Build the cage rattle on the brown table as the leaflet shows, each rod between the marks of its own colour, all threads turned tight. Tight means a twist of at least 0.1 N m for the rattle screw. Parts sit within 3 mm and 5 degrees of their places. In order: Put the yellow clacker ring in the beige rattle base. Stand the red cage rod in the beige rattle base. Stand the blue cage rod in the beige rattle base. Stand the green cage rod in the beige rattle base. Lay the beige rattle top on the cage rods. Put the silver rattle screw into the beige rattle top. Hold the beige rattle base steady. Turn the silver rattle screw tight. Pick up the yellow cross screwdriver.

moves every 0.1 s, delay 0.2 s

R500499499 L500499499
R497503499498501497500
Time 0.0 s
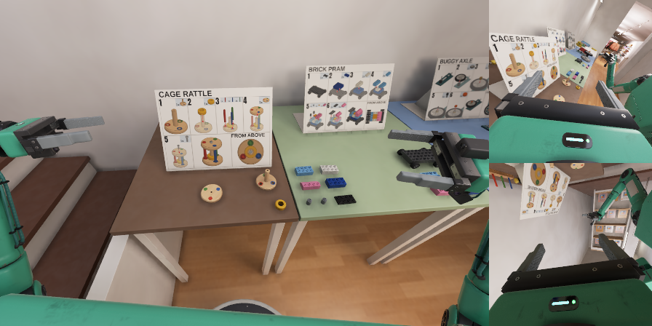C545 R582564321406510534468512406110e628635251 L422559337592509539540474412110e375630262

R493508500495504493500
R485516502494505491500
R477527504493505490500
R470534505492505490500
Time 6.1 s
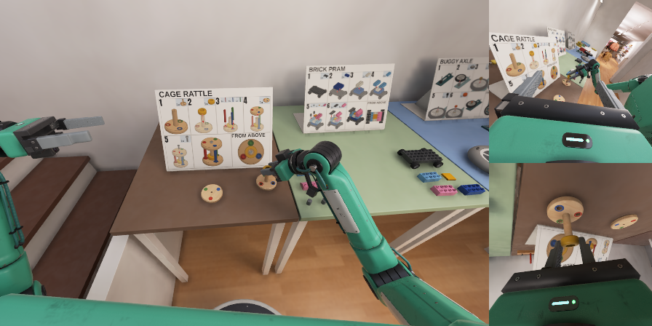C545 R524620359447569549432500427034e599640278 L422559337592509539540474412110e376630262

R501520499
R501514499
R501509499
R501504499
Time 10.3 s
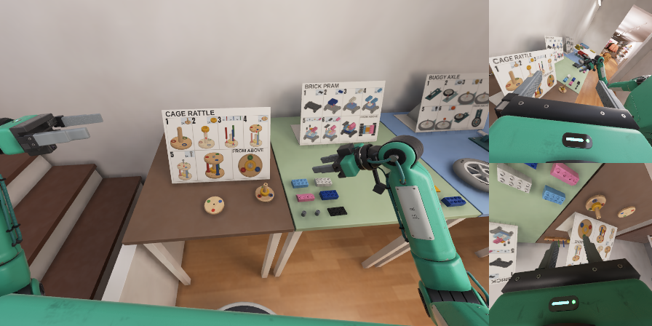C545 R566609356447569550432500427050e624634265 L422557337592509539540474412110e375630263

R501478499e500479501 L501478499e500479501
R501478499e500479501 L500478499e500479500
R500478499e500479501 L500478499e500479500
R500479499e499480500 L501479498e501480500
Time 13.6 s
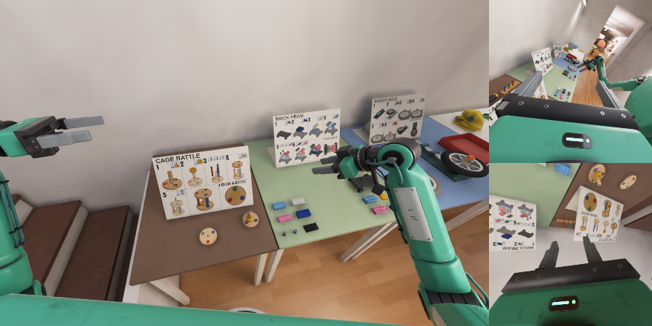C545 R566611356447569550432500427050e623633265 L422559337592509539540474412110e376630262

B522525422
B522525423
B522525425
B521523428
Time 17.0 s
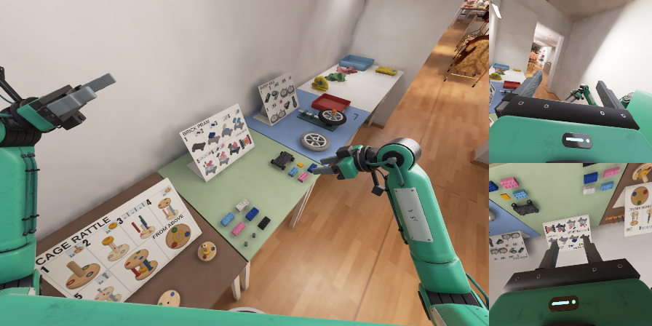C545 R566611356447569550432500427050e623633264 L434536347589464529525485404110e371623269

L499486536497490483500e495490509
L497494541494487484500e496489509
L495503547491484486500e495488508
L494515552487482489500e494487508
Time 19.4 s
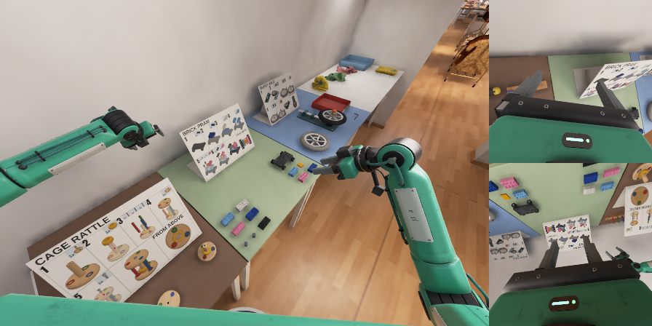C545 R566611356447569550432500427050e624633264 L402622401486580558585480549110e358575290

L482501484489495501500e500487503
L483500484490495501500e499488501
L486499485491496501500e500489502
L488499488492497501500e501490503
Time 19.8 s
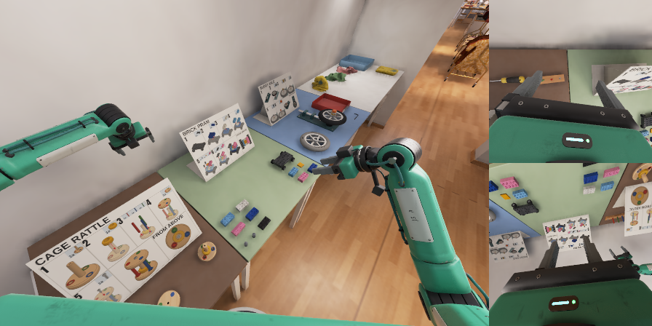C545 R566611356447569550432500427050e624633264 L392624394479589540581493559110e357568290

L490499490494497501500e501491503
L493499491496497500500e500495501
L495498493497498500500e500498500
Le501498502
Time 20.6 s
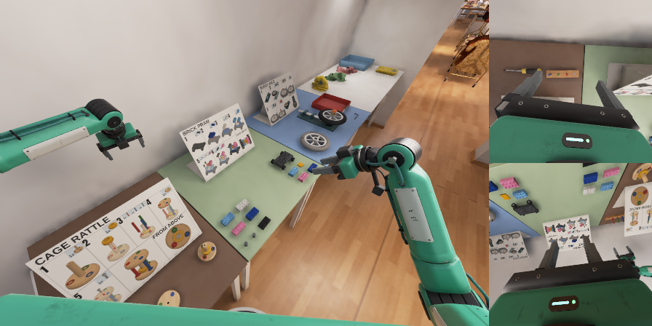C545 R566611356447569550432500427050e624633264 L386623389476593529577501563110e356564290

hold
hold
L502499498
L502498498
hold
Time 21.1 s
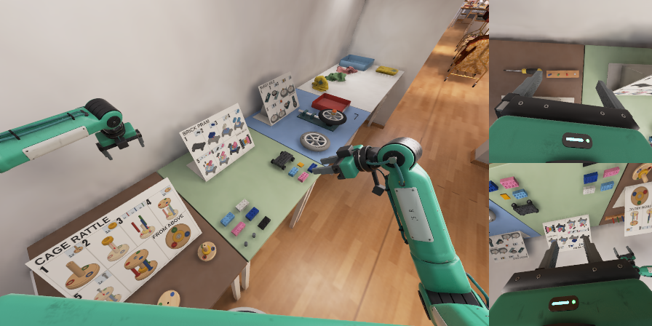C545 R566611356447569550432500427050e624633264 L387623389476593529577501563110e356564290

hold
hold
L501505498501506500500
L501514497503513501500
L501528495504516502500
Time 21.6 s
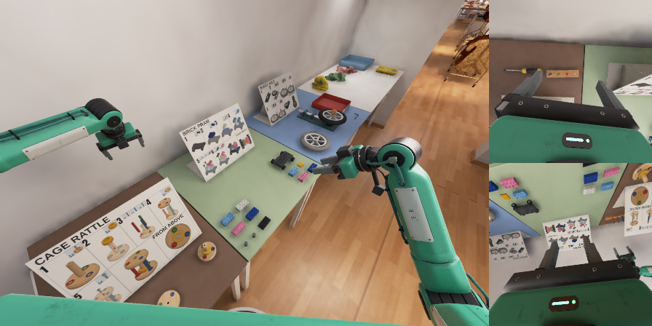C545 R566611356447569550432500427050e624633264 L387623389476593529578500563110e356564289

L501540495504517501460
L501547495503516501460
L501549496503515501460
L502549496503514501460
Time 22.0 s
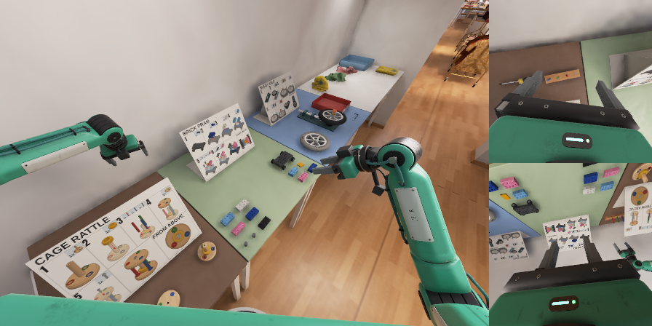C545 R566611356447569550432500427050e624633264 L387638387483591538591499542100e354569284

L502549495504514501460e502512500
L501549496504515501500
L501547497504516501500
L501538498504515501500
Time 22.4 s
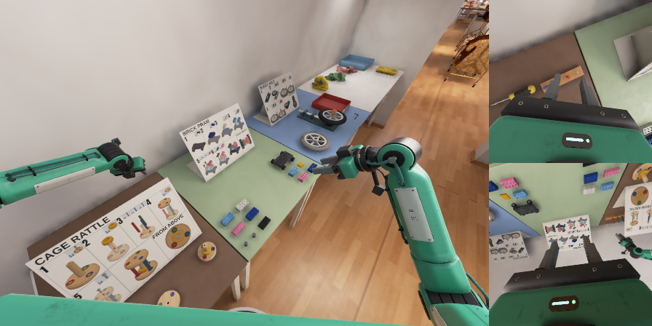C545 R566611356447569550432500427050e624633264 L387660386490589545598500521030e354575283

L501525500503513500500
L501511500502508500500
hold
hold
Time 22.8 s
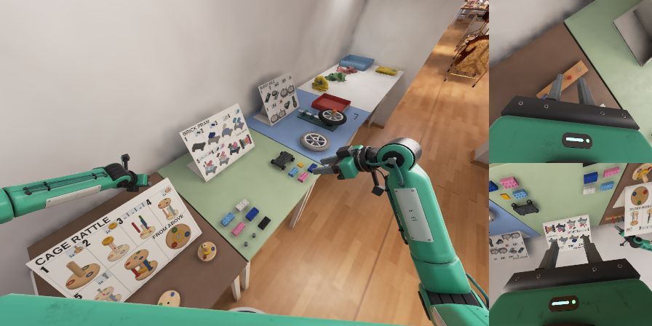C545 R566611356447569550432500427050e624633264 L388675386500586550600500500030e356579284

L500498499
hold
hold
L501507502
L502515505
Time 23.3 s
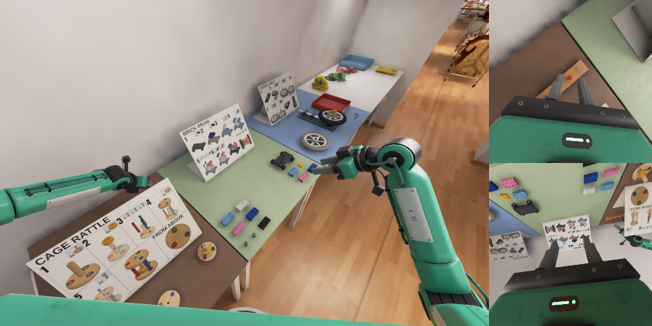C545 R566611356447569550432500427050e624633264 L388675386500586551600500499030e355579284

L502517505
L501513504501500500500
L500508502
L501504500
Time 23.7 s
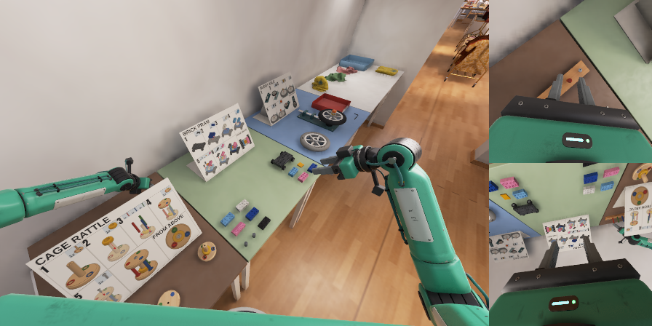C545 R566611356447569550432500427050e624633264 L388682388500586551600500499030e358583287

L500501499
hold
hold
L501499499500500500470
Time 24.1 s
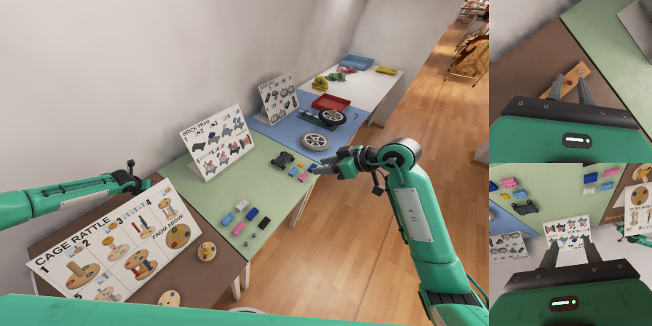C545 R566611356447569550432500427050e624633264 L388684388500586551600500499030e359583288

hold
hold
hold
hold
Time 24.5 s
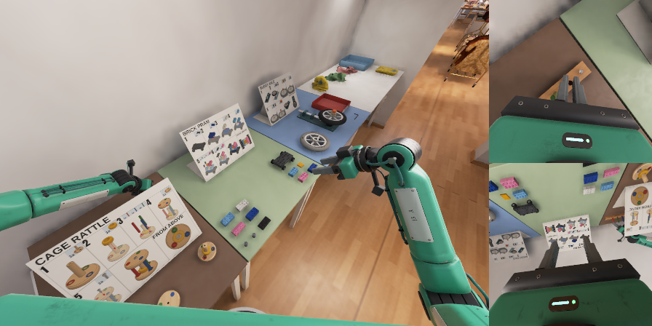C545 R566611356447569550432500427050e624633264 L388684388500586551600500499009e359583288

hold
L501488499
L501475499
L503464498500502500500
L509457497500505500500
L518454495500506500500
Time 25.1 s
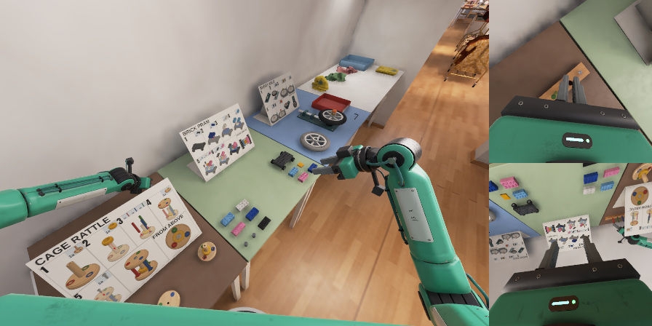C545 R566611356447569550432500427050e624633264 L388675388501586551600500498009e356579285

L528455493500505500500
L535457491500505500500e497486499
L538457491500504500500e499487502
L540460490500503500500e501489505
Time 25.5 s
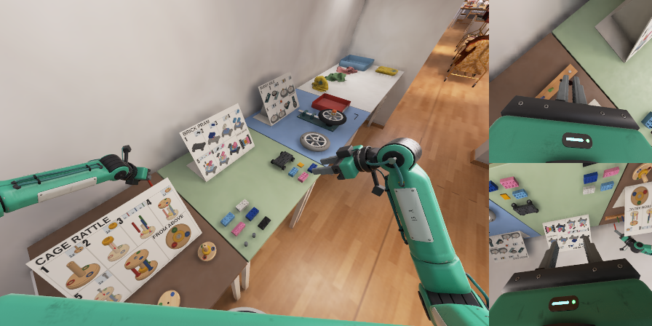C545 R566611356447569550432500427050e624633264 L397658386504586551600500491009e353572282

L540462489499503500500
L541462488500503500500
L542463488500503500500
L543465487500503500500
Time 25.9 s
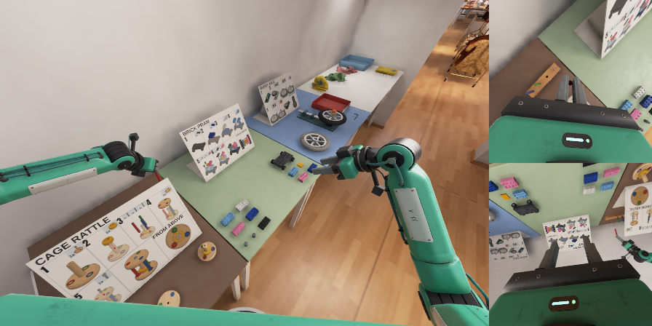C545 R566611356447569550432500427050e624633264 L414641382507586551599500487009e353568284

L543466487500503500500
L543466486500503500500
L543468484
L544469482500502500500
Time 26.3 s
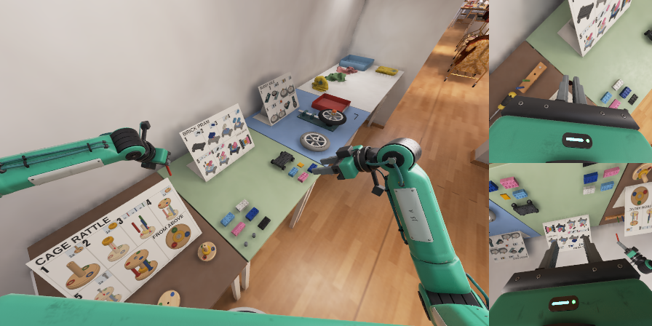C545 R566611356447569550432500427050e623633264 L432626377509586551598500482009e356566290

L545472480500503500500e516492524
L545477477500504500500e518490525
L545483473499504500500
L541494468499504499500
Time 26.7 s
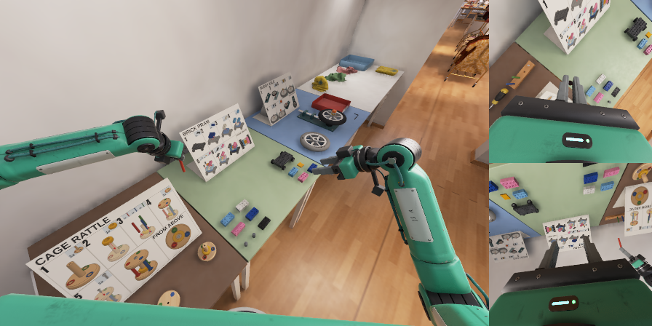C545 R566611356447569550432500427050e623633264 L451613369511586551598501479009e363562299

L535506465500503499500
L525520462500503500500
L516531461500503500500
L508539463500503500500
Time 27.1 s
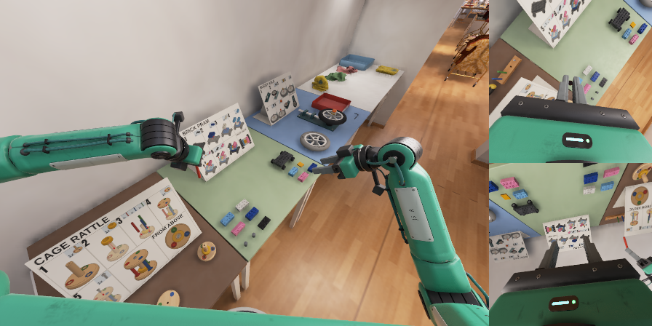C545 R566610356447569550432500427050e623633264 L468614353514586549596500473009e369564307

L502543465500503500500
L498544468
L496545469500502499500
L495546469
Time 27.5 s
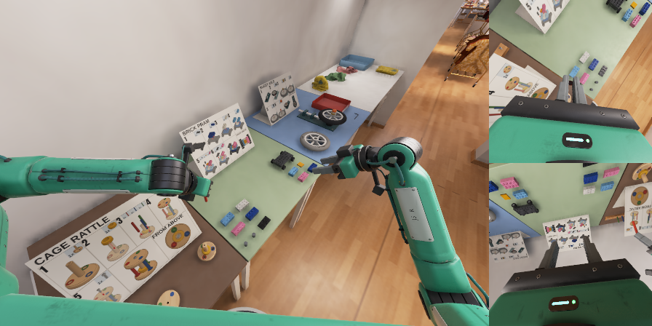C545 R566610356447569550432500427050e623633264 L470630339516586549595500469009e369574305

L494547469500501500500
L493546470500502500500
L493545472
L493540475
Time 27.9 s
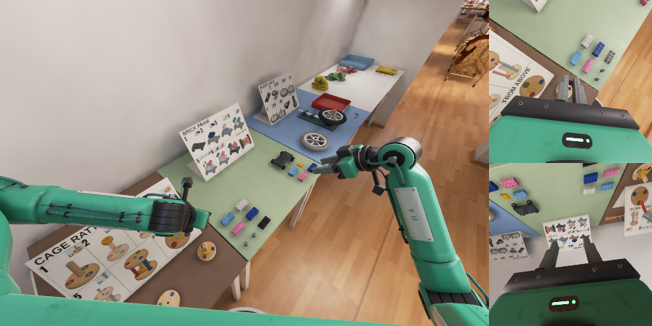C545 R566610356447569550432500427050e623633264 L468653325518586548594499467009e367586299

L494535478
L495530481500501500500
L496526483e501510493
L497516490
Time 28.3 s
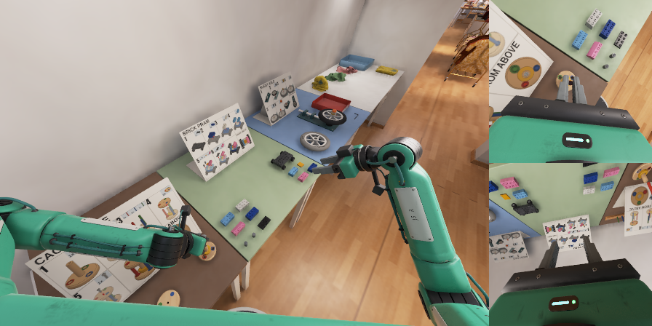C545 R566610356447569550432500427050e623633265 L466667317518586548594499466009e366595293

hold
hold
hold
L500499499
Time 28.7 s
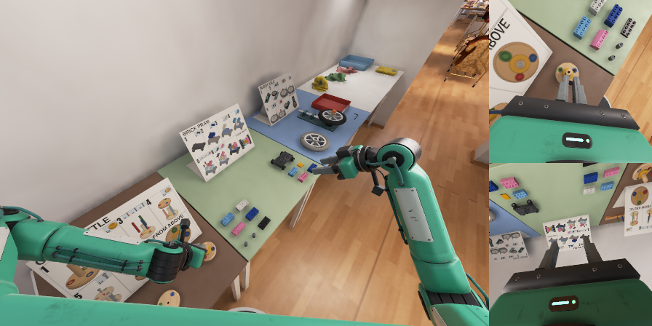C545 R566611356447569550432500427050e623633264 L465674313519586548594499465009e366597292

hold
L499499499
hold
hold
hold
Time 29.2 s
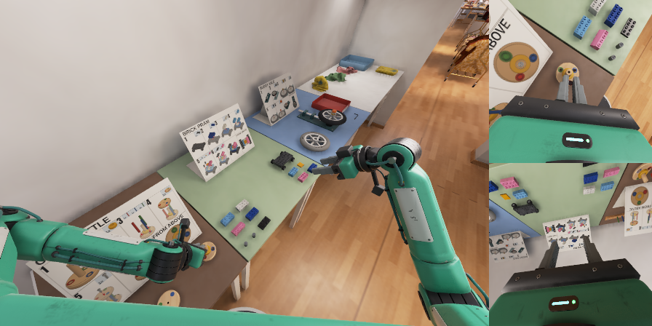C545 R566611356447569550432500427050e623633264 L464674313519586548594499465009e366596292

L501504499
L502509500501500501500
L501512499
L500514499
L500514499
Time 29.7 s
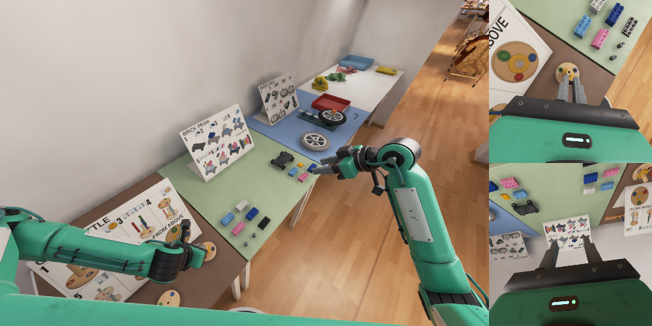C545 R566611356447569550432500427050e623633264 L465676314518586549594500465009e367599292

L500512499
L500509499
L500507498
L500504499
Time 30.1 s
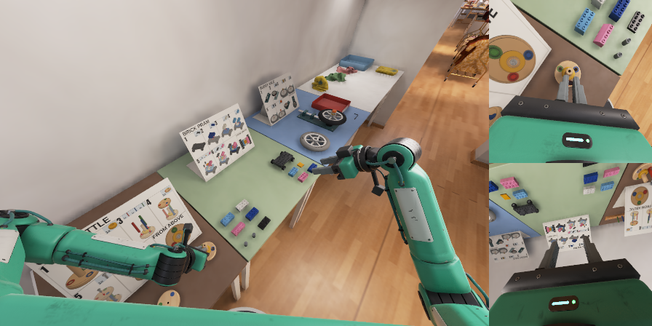C545 R566611356447569550432500427050e623633264 L465683314518585549594500465009e369601292

hold
hold
L500500499500500500515
hold
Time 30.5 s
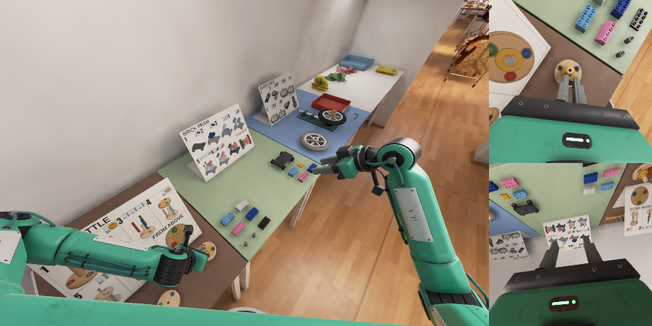C545 R566611356447569550432500427050e623633264 L465684313518586549594500465009e369602292

hold
hold
L500493499
L500482499
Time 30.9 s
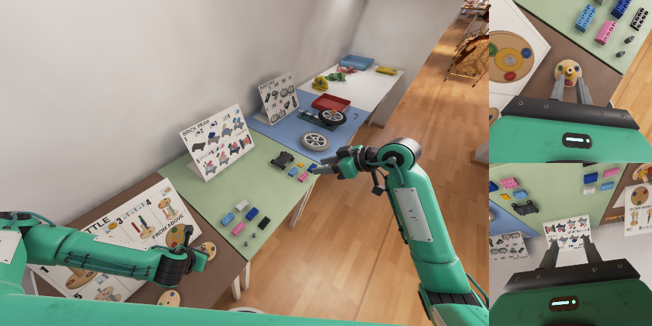C545 R566611356447569550432500427050e623633264 L465684313518586549594500465024e369602291

L497472501500498500500
L491467504498494500500
L483464508497492500500
L474461513497492500500
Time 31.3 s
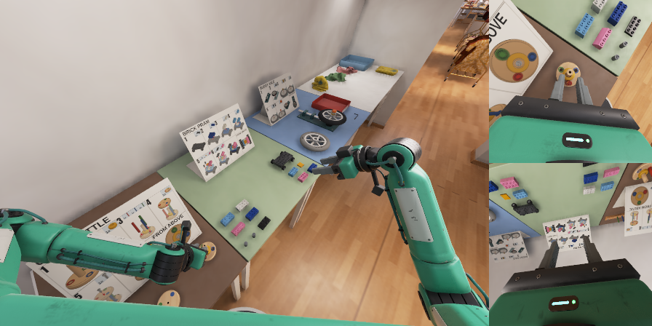C545 R566611356447569550432500427050e623633264 L463673314516586548595500469024e366597291

L467461517498494501500
L464463518499495501500
L464465518499496500506
L463465519499496500500
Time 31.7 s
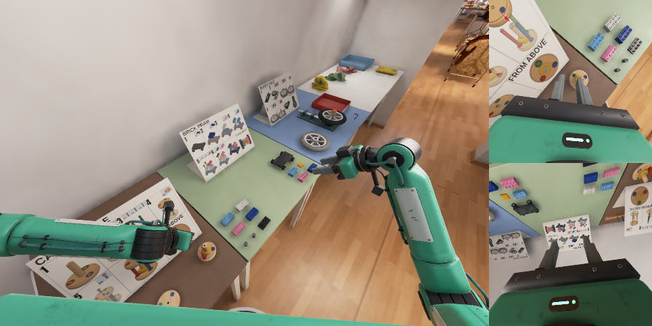C545 R566611356447569550432500427050e623633264 L450657321511588547598499479024e356582284

L462465520499496500500
L462465520499497501500
L462466519499497501500
L461467520499496500500
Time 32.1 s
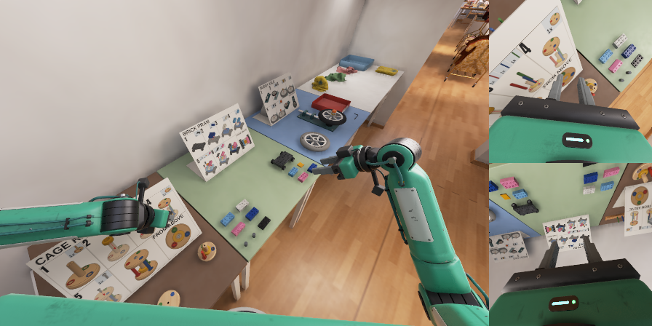C545 R566611356447569550432500427050e623633264 L431640332508589545599499485030e347568269

L462469520499497500500
L460469521499497501500
L460470522499496501500
L459471522499496500500
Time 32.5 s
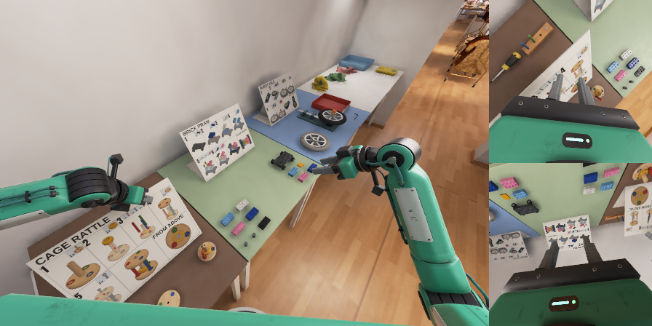C545 R566611356447569550432500427050e624633264 L414627341505590544599499490030e343561256

L459474522499497500500
L457477523499496501500
L456484525499495501500
L457493525498495500500
